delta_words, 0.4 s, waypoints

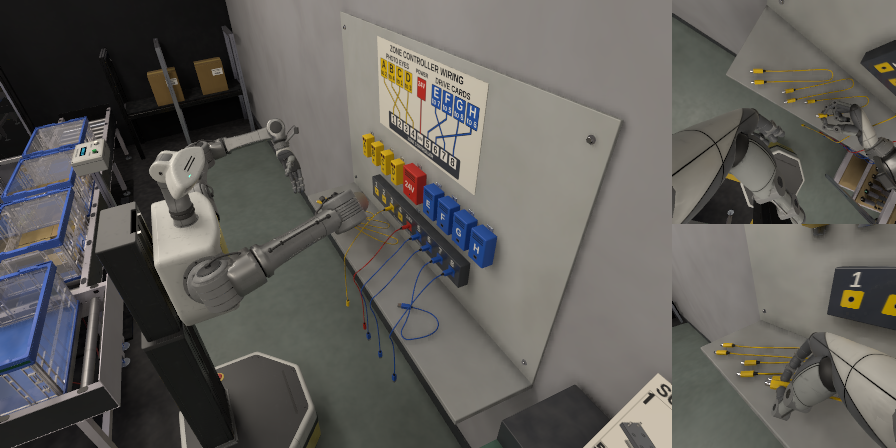R -87 1022 1381, -42 81 41, 70 0 72, 0, tips 18 39 122, 19 61 123, 7 48 68, -11 47 60. L -250 866 1448, 11 38 -92, -24 -89 -40, 104, tips 9 10 133, 25 -112 135, 6 -113 135, -11 -113 131. Base. Camera 1856, -6 60 80, 100 10 0

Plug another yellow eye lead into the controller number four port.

R right 27 up 49 near 3 cw 16 tipleft 1t502522491i504480488m500500500r500499500 L right 0 tipaway 0i500500500m500500500 B500500500
